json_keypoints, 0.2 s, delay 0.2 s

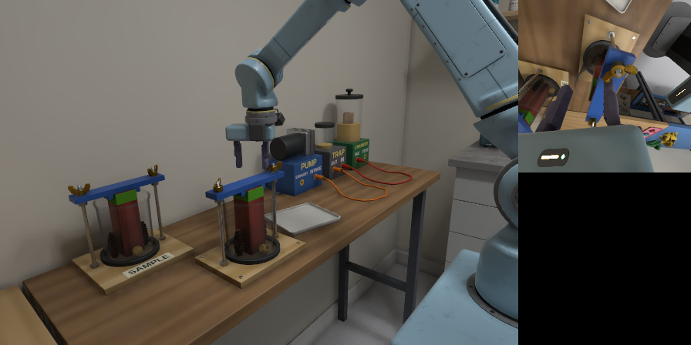R 564 34 205, 1 -1 -100, -87 -49 0, 50. Base. Camera 34 588 406, 67 -69 -28, -72 -69 -4
{"arm": {"points": [562.8, 35.0, 324.9, 594.5, 51.2, 205.1, 533.5, 17.1, 204.8]}, "base": [0.0, 0.0, 0.000]}

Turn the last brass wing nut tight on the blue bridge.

{"arm": {"points": [569.5, 3.5, 324.8, 601.2, 19.7, 205.0, 540.3, -14.4, 204.6]}, "base": [0.2, 0.0, 0.000]}
